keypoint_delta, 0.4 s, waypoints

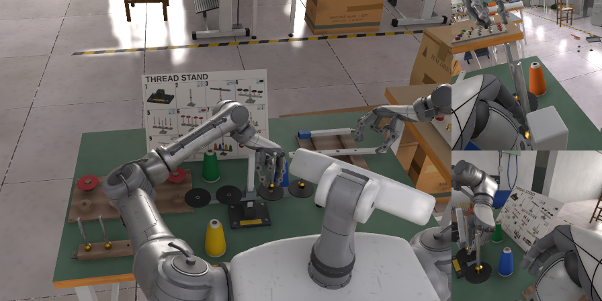R 389 786 975, -43 88 -22, -66 -14 74, 44, tips 14 21 134, 26 81 135, 7 81 136, -11 43 71. L 123 900 941, 7 90 -43, -99 1 -15, 6, tips 16 -34 134, 17 -64 135, 7 -49 68, -11 -46 61. Base. Camera 1028, -1 64 77, 100 1 0

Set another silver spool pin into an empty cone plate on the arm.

R500500500503501497497499503t500500500r500501499 L500505500505501500493501498t501488497i502511497m500500500r500500500 B500500500
